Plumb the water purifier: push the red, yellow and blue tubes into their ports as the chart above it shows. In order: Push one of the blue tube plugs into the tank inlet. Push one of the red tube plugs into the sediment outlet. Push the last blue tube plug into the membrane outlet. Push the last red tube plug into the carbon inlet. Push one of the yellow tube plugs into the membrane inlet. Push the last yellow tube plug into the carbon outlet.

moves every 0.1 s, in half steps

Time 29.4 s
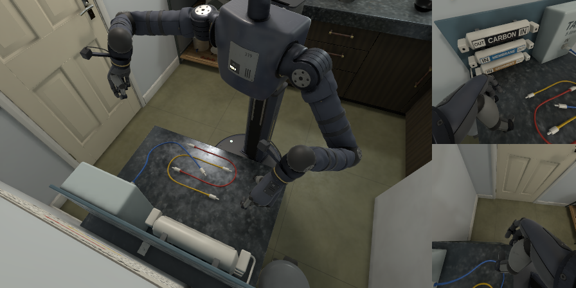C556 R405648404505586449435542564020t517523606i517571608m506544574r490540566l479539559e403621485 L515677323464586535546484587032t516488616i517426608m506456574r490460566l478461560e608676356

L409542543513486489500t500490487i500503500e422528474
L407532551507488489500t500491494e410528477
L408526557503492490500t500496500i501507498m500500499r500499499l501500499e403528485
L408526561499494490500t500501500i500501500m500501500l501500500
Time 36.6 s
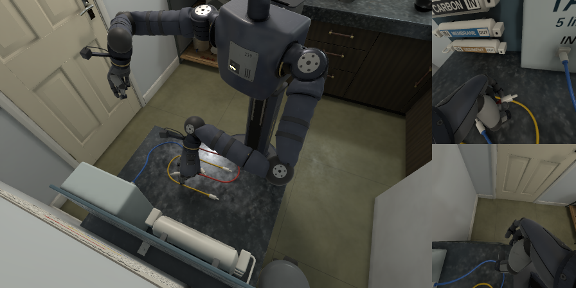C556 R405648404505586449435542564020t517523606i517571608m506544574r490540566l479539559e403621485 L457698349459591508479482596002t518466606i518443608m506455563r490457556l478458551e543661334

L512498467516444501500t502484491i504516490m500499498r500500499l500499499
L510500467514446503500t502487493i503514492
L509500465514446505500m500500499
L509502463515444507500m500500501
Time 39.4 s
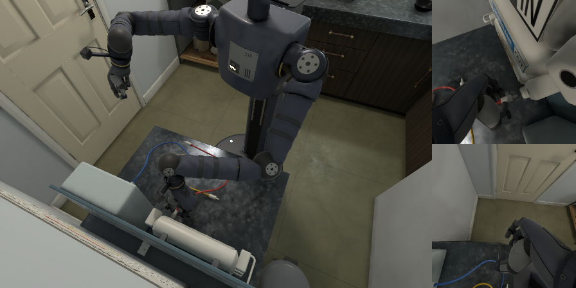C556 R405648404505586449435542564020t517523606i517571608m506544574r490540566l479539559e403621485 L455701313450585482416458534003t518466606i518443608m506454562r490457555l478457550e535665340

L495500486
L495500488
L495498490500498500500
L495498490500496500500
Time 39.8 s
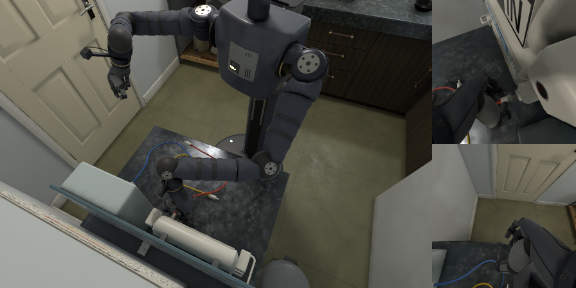C556 R405648404505586449435542564020t517523606i517571608m506544574r490540566l479539559e403621485 L454701310450585482416458533003t518466606i518443608m506454562r490457555l478457550e533663340

L495500490502492500500
L495500492504492500500t502485492i504516490r500500501l500501501
L495500490504492498500t503482490i504519487
Lt503480488i505521485
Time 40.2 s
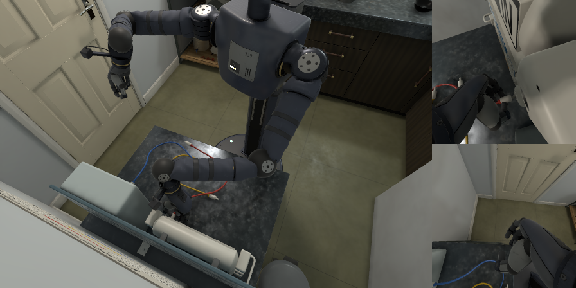C556 R405648404505586449435542564020t517523606i517571608m506544574r490540566l479539559e403621485 L453701310452586481414458527002t517466606i518443608m506454562r490457556l478458551e531662341

Lt505477485i506523482l501500500
Lt505475483i506525480
Lt506472480i507527477
hold
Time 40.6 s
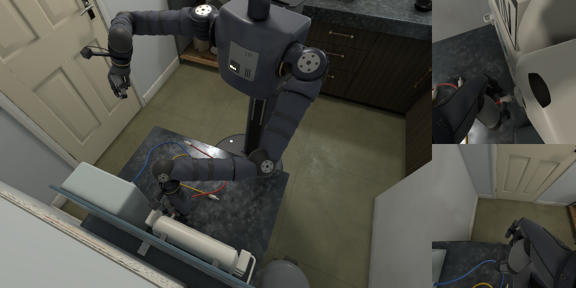C556 R405648404505586449435542564020t517523606i517571608m506544574r490540566l479539559e403621485 L453701310452586481414458527002t517465606i518443608m506454562r490457556l478458551e530662341

L495500488502494500500
L493498484504488498500t506473481
L491498481504486498500
L491498481506486498500
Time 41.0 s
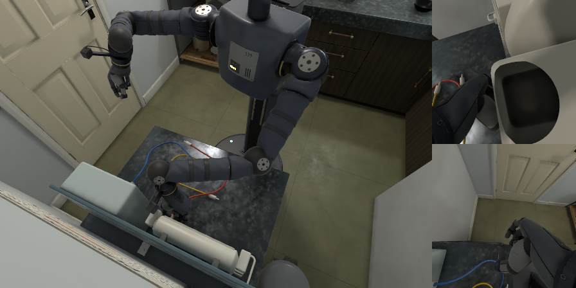C556 R405648404505586449435542564020t517523606i517571608m506544574r490540566l479539559e403621485 L452701309455587480411459519001t515464605i518442607m506454562r490457556l478458551e527660342

L490498477506488498500
L488498475504490500500
L486498473502492500500
L486498471
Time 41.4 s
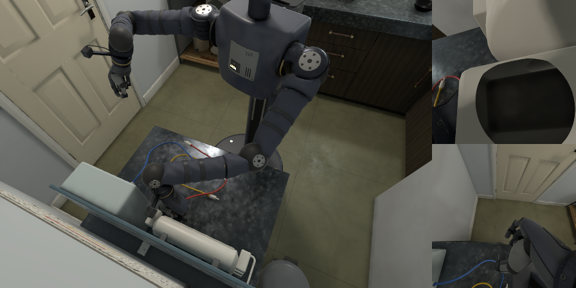C556 R406648405505586449435542564020t517523606i517571608m506544574r490540566l479539559e403621485 L451701308458588480409459512000t512462604i518440607m506454562r490457556l478458551e523658343

L486496471
L486496469
hold
L490496477498502502500t510478484
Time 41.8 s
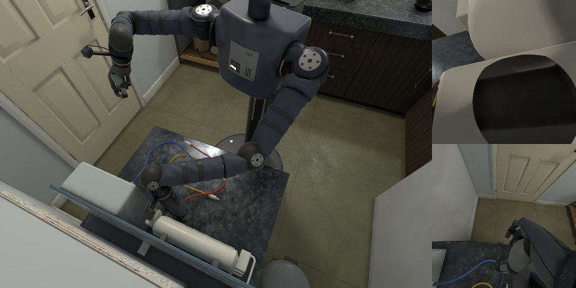C556 R406648405505586449435542564020t517523606i517571608m506544574r490540566l479539559e403621485 L451701307458588480409459512000t512460603i518439608m506454562r490457556l478458551e522657343

L497496482496508502500
L501498486492514503500e521502484
L503500490492518503500
L505500492492518505500
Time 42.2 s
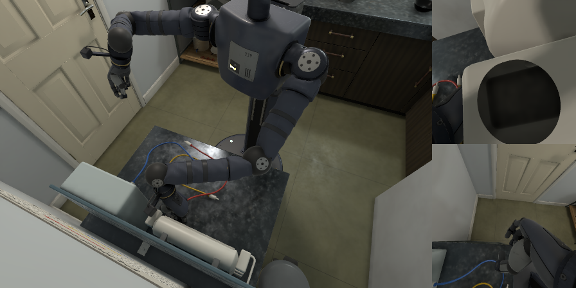C556 R405648404505586449435542564020t517523606i517571608m506544574r490540566l479539559e403621485 L451701307454586480412458523000t513461604i518439608m506454562r490457556l478458551e526659341

hold
L501498492498504500500
hold
hold
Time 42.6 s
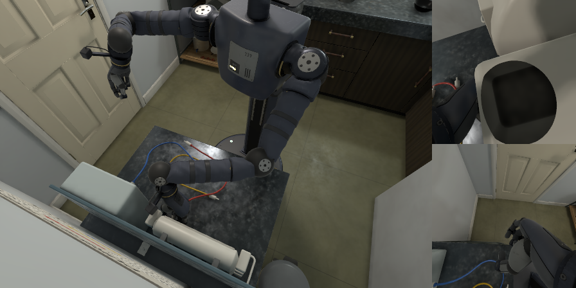C556 R405648404505586449435542564020t517523606i517571608m506544574r490540566l479539559e403621485 L451701307452586481413458526000t513461604i518439608m506454562r490457556l478458551e528660340

L500502498
hold
hold
hold
L500500500
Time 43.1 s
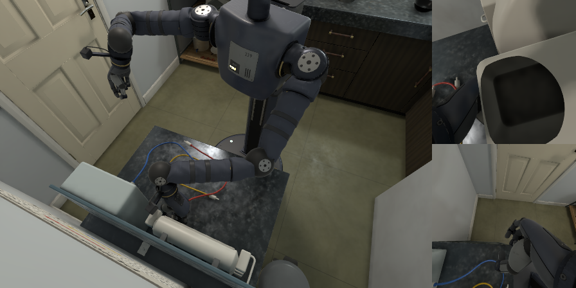C556 R405648404505586449435542564020t517523606i517571608m506544574r490540566l479539559e403621485 L451701307452586480413458527000t514461604i518439608m506454562r490457556l478458551e528660340

hold
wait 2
Lt508476484i507529479
Lt507479487i506528481m500501501r500500501l500500501
Lt505491496i503515492m500501505r500502503l501502503
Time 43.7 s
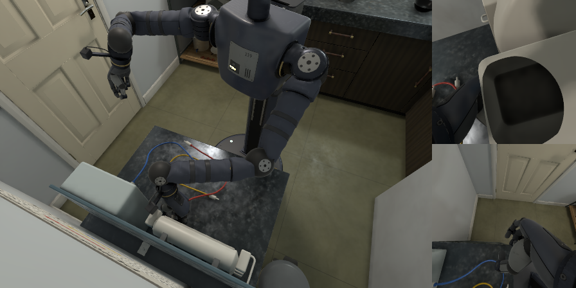C556 R405648404505586449435542564020t517523606i517571608m506544574r490540566l479539559e403621485 L452701307452586480413458527000t514462604i518440608m506455563r490457557l478458551e528660340

Lt504506501i500499498m500502510r500501505l501503505
Lt503511503i499493499m500500508r500502508l500502504
Lt504512504i499491500l500501503
Lt501509502i499492501m500500503l500500502
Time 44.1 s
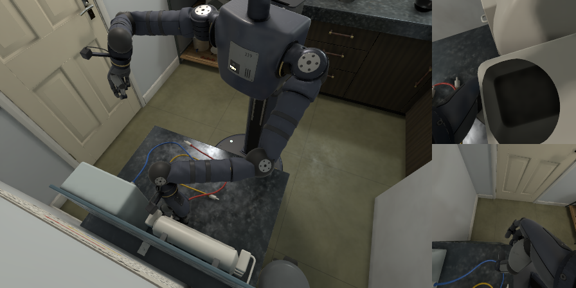C556 R405648404505586449435542564020t517523606i517571608m506544574r490540566l479539559e403621485 L452701307452586480413458527014t518473608i517433607m506456571r490459564l478461556e529660340

Lt500503500i499497501m500500503r500500502
Lt499499498i500501500m500500503l500500502
L502502502500504500500m500500504r500501501
L509500507498510500500l500500502
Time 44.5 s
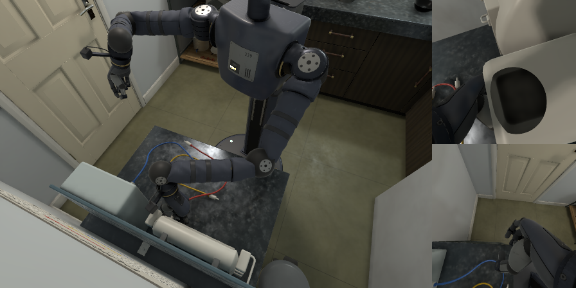C556 R405648404505586449435542564020t517523606i517571608m506544574r490540566l479539559e403621485 L452701308452586481414458529014t517474606i517433608m506456574r490460566l478461558e529660340

L511500513498514500500m500500503
L511500519498514502500
L509500517498510502500m500500499
L507500510498506500500
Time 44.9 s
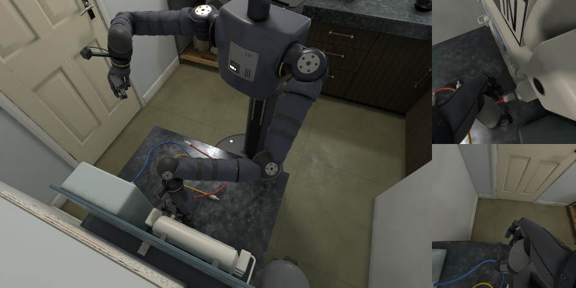C556 R405648404505586449435542564020t517523606i517571608m506544574r490540566l479539559e403621485 L454701311449585484417458537014t517473606i517433608m506456576r490460566l478461559e534663339

L502500506
hold
hold
Li500501500
Lt501496500i501505500
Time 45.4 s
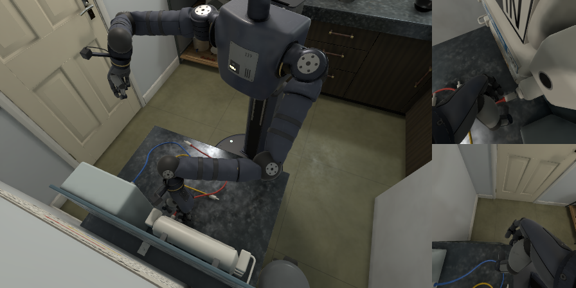C556 R405648404505586449435542564020t517523606i517571608m506544574r490540566l479539559e403621485 L454701312450585484417458537014t517473606i517433608m506456575r490460566l478461559e534663339

hold
Li501505500
Lt500497500i500505500
Li500505500
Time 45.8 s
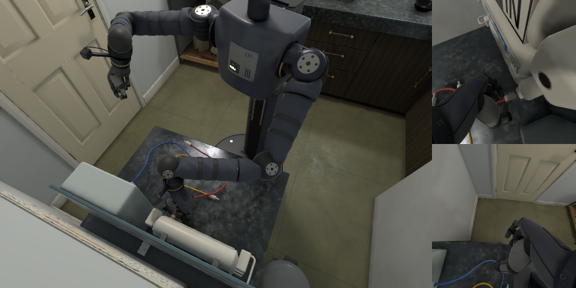C556 R405648404505586449435542564020t517523606i517571608m506544574r490540566l479539559e403621485 L454701312450585484417458537006t518469606i518440608m506456575r490460566l478461559e534663339

Lt500498500i500505500
Lt500497500i500501500
Lt500497500
Lt500496500
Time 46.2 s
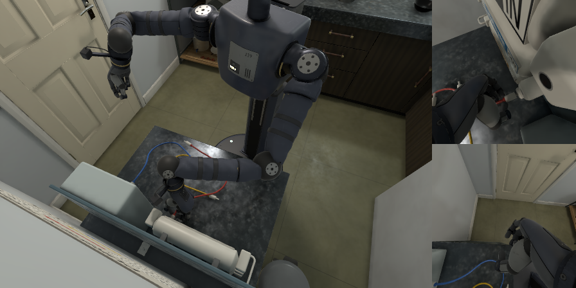C556 R405648404505586449435542564020t517523606i517571608m506544574r490540566l479539559e403621485 L454701312450585484417458537002t518465606i518441608m506456575r490460566l478461559e534663339

hold
Lt500497500
Lt500496497i501507496m500500499
Lt502487492i503515491m500500497r500500497l501500498
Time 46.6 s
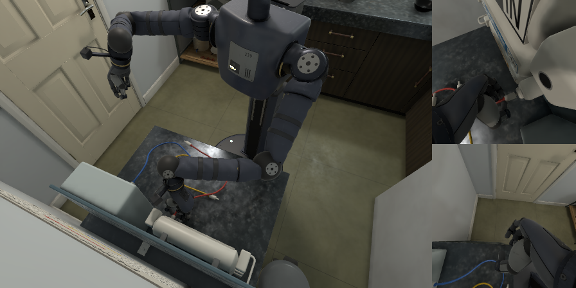C556 R405648404505586449435542564020t517523606i517571608m506544574r490540566l479539559e403621485 L454701312450585484417458537000t517464606i518441608m506456574r490460566l478461559e534663339

Lt503480486i505521485
L498500496t503479486i505521485m500500497r500500497l501499497
L495500490502500500500t503478485i504522484m500500497r500500497l501499497
L493498484502496500500t504477484i505522484m500500497r500500497
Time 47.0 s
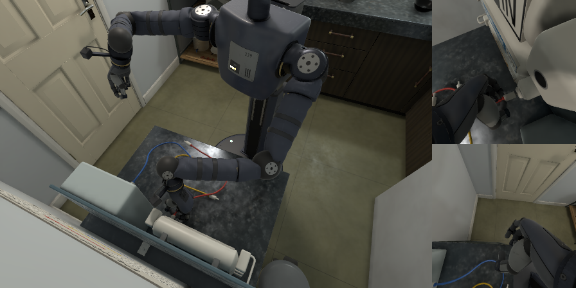C556 R405648404505586449435542564020t517523606i517571608m506544574r490540566l479539559e403621485 L454702311450585485417458537000t517462605i519443607m507456570r490460562l479460556e534663339

L490496479504490498500t505475482i506524482m500500497r500500497l500500498
L488496475504486498500t505474480i506526480m500500497r500500497l500500498
L486496471504484500500t506474480m500500497l500500498
L485496465504486500500m500500497r500499497l500499498
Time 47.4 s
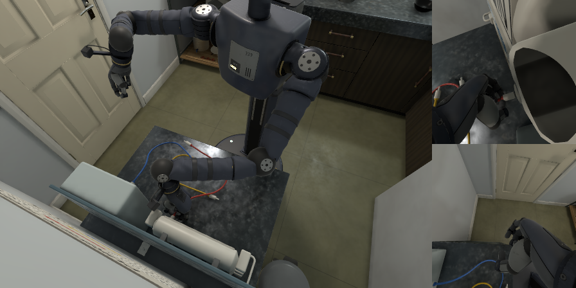C556 R406648405505586449435542564020t517523606i517571608m506544574r490540566l479539559e403621485 L453701310453587484413458527000t515460604i519443607m507456567r491460559l479460553e530661341

L485496463504488498500
L485494465504490498500m500500497l500499498
L487494463502494500500
L487494461i507529479m500499498r499499499l500499499
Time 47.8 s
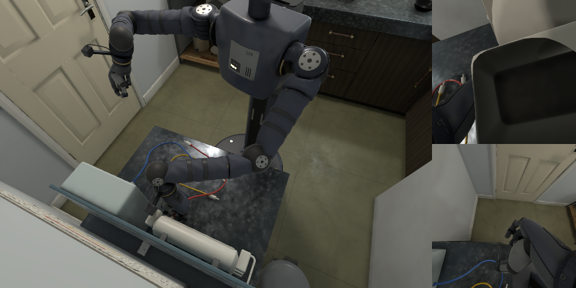C556 R406648405505585448435542563020t517523606i517571608m506544574r490540566l479539559e403621485 L452702310456588484411459520000t514458604i518440607m507456563r491459557l479459551e525659342

hold
L489494461498500500500
Lr500499499
L494496466496506502500
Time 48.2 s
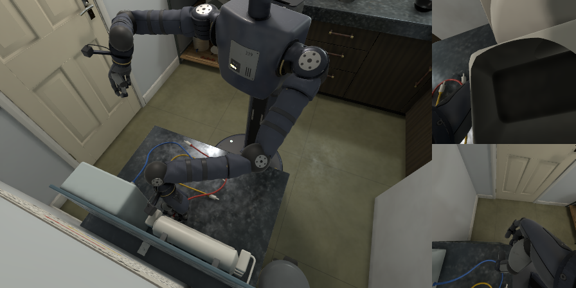C556 R406648405505585448435542563020t517523606i517571608m506544574r490540566l479539559e403621485 L452701310456588483411459519000t514457604i518439607m507455563r490458557l478458551e525659342

L500496478492514505500
L505496488490520505500
L510498495490524503500
L510496501492520503500
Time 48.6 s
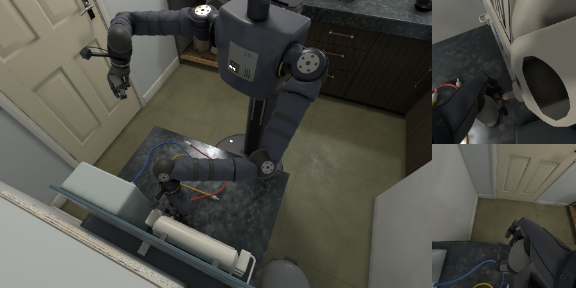C556 R405649404506586449435542564020t517523606i517571608m506544574r490540566l479539559e403621485 L453701310451585484416458534000t514458604i518441607m507455563r490458556l478458551e531663340

L510496503496512502500e521502488
L506498502
L502498496502500498500
hold
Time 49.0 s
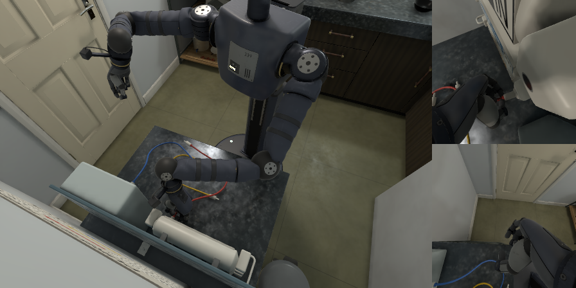C556 R405648404505586449435542564020t517523606i517571608m506544574r490540566l479539559e403621485 L453701310450585485417458537000t515458604i518442607m507455563r490458556l478458551e533663339

hold
Lt507478483i506527481r500499499
Lt506481486i505524484m500499499
Lt507480485i506526483
Lt506483488i505522486m500500501r500500501
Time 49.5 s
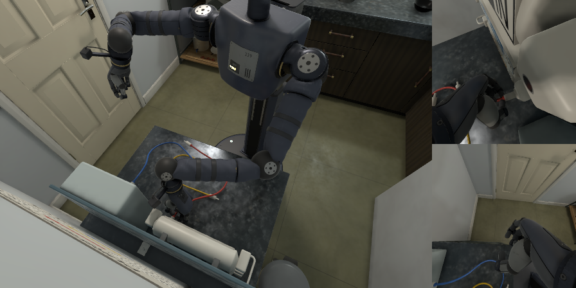C556 R405648404505586449435542564020t517523606i517571608m506544574r490540566l479539559e403621485 L453701310450585485417458537000t515460605i519443607m507454562r490457555l478458551e533662339

Lt504496496i502507494m500501505r500501502l500501501
Lt502511502i499491500m500502510r500502505l501502505
Lt502516502i498485500m500500508r500502508l501503508
Lt501517502i497484501m500500506
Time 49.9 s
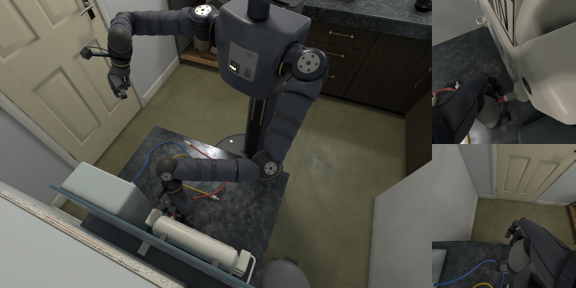C556 R405648404505586449435542564020t517523606i517571608m506544574r490540566l479539559e403621485 L453701310450585485417458537012t517471606i518433607m507456571r490459562l479461557e533662339

Li498490500m500500504
Lt500504500i499498500r500500502
Lt500499500i500501500r500500502l500500501
Lt500499500
Li500501500
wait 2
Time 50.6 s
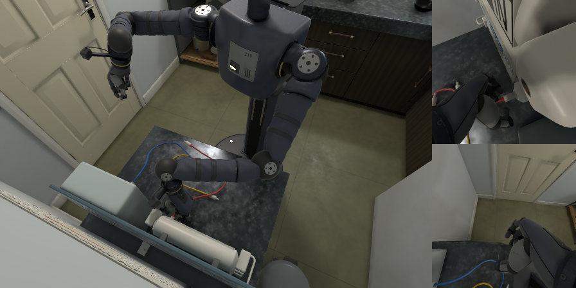C556 R405648404505586449435542564020t517523606i517571608m506544574r490540566l479539559e403621485 L453701310450585485417458537020t517478607i517429607m507456574r490460566l479461560e533662339

L502498502
hold
L504494504
L508488505
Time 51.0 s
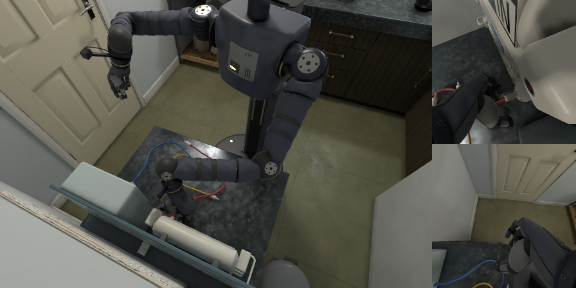C556 R405648404505586449435542564020t517523606i517571608m506544574r490540566l479539559e403621485 L454701311450585485417458537020t517478607i517429607m507456574r490460566l479461560e534662339

L515474513
L524460522
L528446530500506500500
L531432534498516498500e529462462
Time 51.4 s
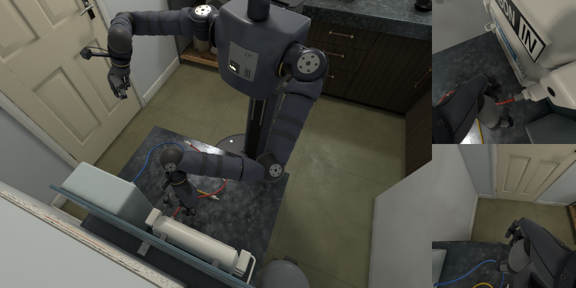C556 R405648404505586449435542564020t517523606i517571608m506544574r490540566l479539559e403621485 L459692315450585486418458538020t517478607i517429607m507456574r490460566l479461560e537663337

L529430534498528494500e534436445
L526442530495540492500e533440453
L520450527495546492500e528456468
L516450523495550492500e526458472
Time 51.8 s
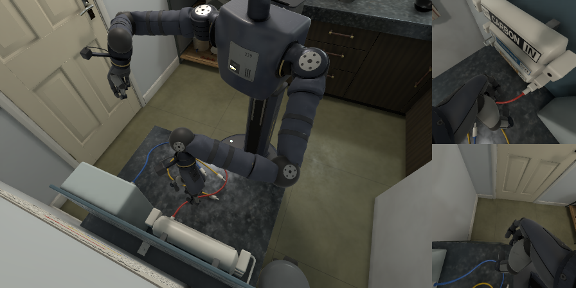C556 R405648404505586449435542564020t517523606i517571608m506544574r490540566l479539559e403621485 L464679322451587496430463561020t517478607i517429607m507456574r490460566l479461560e544651327

L514450523493550492500e526446470
L514450525491548493500e526434470
L516446527492548495500e528424472
L516440529494546494500e526420476
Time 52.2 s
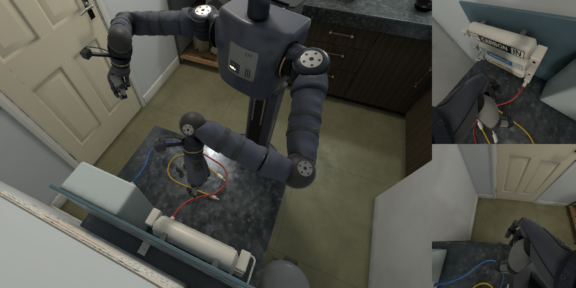C556 R405648404505586449435542564020t517523606i517571608m506544574r490540566l479539559e403621485 L468668328456590508456471585020t517478607i517429607m507456574r490460566l479461560e550637321

L516436531496536496500e521422482
L514436533496522498500e515422487
L512444527498512500500e508428493
Re500502498 L510456521e504442498
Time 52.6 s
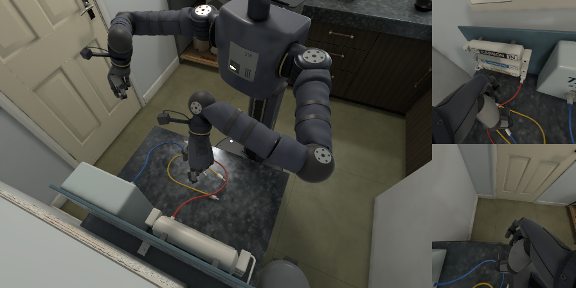C556 R405649404505586449435542564020t517523606i517571608m506544574r490540566l479539559e403622485 L471654335460591513473475593020t517478607i517429607m507456574r490460566l479461560e554620318

L505468516e502454500
L503478512e496468502
L503486508e498476502
L502494504e500482502
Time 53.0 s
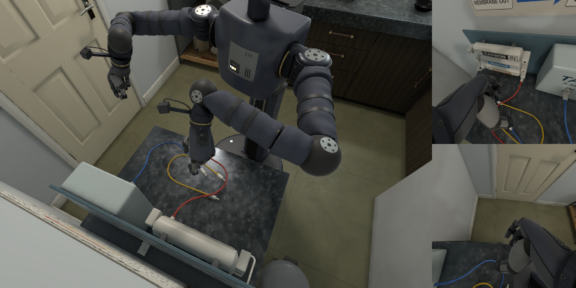C556 R405648404505586449435542564020t517523606i517571608m506544574r490540566l479539559e403621485 L472649338460591513473474593020t517478607i517429607m507456574r490460566l479461560e554612318

Le504490500
hold
L500498500
hold
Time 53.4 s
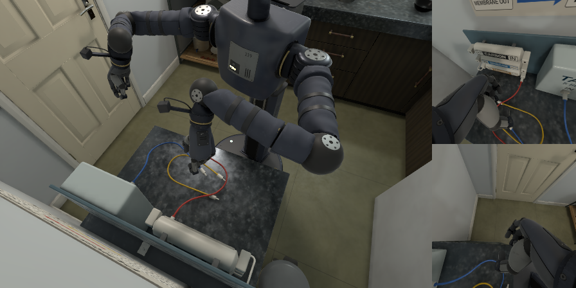C556 R405648404505586449435542564020t517523606i517571608m506544574r490540566l479539559e403621485 L472649338460591513473474593020t517478607i517429607m507456574r490460566l479461560e554611318

hold
L500500500 B500500506
B500500521
R502500498 L502500498 B500500540
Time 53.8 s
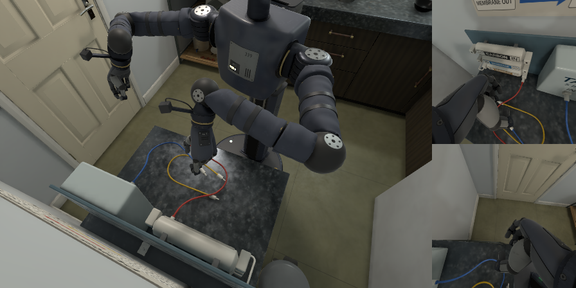C556 R406649401507586449434542562020t517523606i517571608m506544574r490540566l479539559e402621482 L475648337460591512471474592020t517478607i517429607m507456574r490460566l479461560e557611319

L506500496 B500500551
R506498494 B500500551
B500500540
B500500522
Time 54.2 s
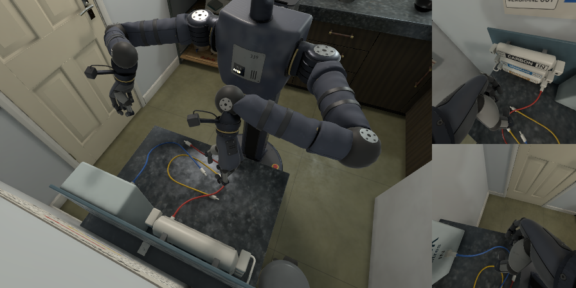C556 R416648381514586451425542552020t517523606i517571608m506544574r490540566l479539559e399621461 L493648328458590507458474587020t517478607i517429607m507456574r490460566l479461560e577611323

R494500506
R492502507 L494500504
L496500502
R502500500
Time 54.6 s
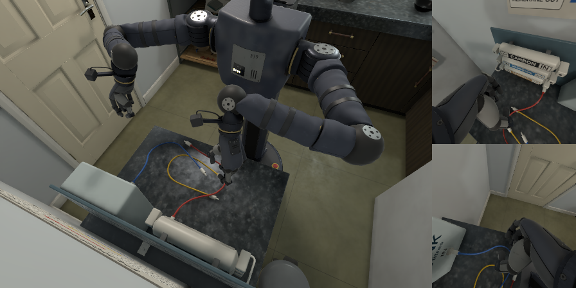C556 R415649381515586451425542551020t517523606i517571608m506544574r490540566l479539559e399622460 L493648328458591506457474586020t517478607i517429607m507456574r490460566l479461560e578611323

hold
hold
hold
R500502500 L500498502
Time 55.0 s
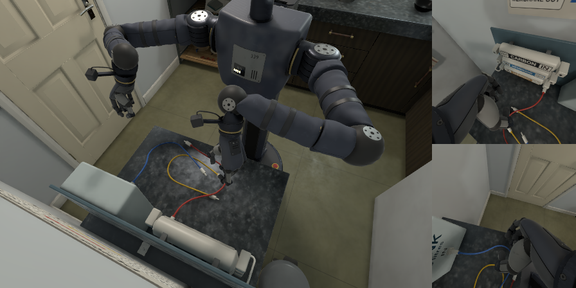C556 R416649381514586451425542551020t517523606i517571608m506544574r490540566l479539559e399622460 L493648328458591506457474586020t517478607i517429607m507456574r490460566l479461560e578611323

R510506497500498500500 L508494499500502500500
R522512494500494502500e499494492 L518490499498504500500e522480502
R533520492502486506500e499490488 L530492500498514500500e544476505
R543526489505476508500e501496480 L540496499496524498500e557484508
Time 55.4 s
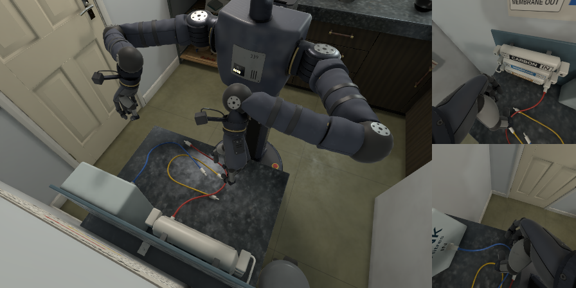C556 R420652380516586452422540547020t517523606i517571608m506544574r490540566l479539559e399621459 L497647328458591507461475589020t517478607i517429607m507456574r490460566l479461560e583608324

R555536486505466512500 L550500498494534498500
R565544481505458514500 L554500498492542499500
R569546481503454516500 L556504498490544499500
R567544481501454516500 L554504496490546501500
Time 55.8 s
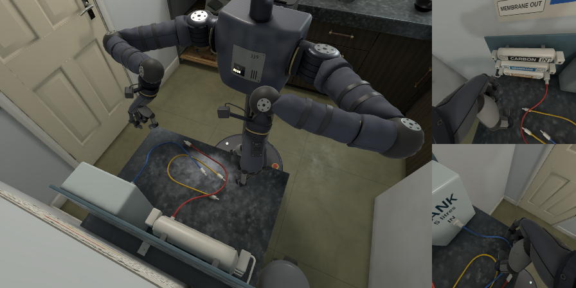C556 R433661376520590461407530522020t517523606i517571608m506544574r490540566l479539559e400624451 L508647327462592513489481598020t517478607i517429607m507456574r490460566l479461560e601610327

R565546483501454516500 L554506498490546501500
R565546481499454516500 L554506498490546503500
R565548481497454514500e513520463 L552506498492546503500
R567548481495454514500e511516465 L552508498492546503500
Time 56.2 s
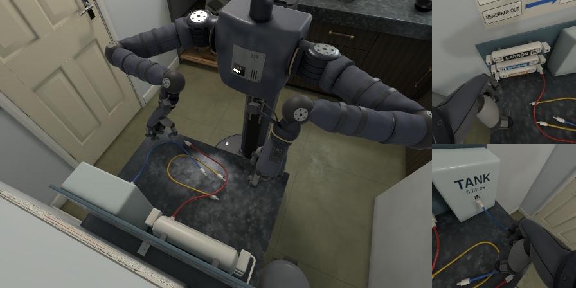C556 R448671372521592468402518488020t517523606i517571608m506544574r490540566l479539559e402628442 L520649327467592519524488596020t517478607i517429607m507456574r490460566l479461560e623614337

R565552481493454515500 L552508498492546505500
R565554481493456515500 L552508498492546505500
R567558479493458513500 L552508498492546507500
R567562479493460511500 L552508498494546506500
